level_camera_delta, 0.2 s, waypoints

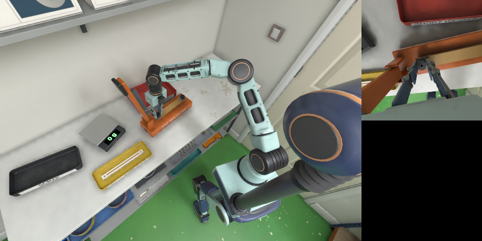R -86 764 569, -1 100 1, 67 0 75, 28. Base. Camera 873, 5 82 57, 100 -6 0

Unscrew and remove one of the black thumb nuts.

R500498500500503500497 B500500500
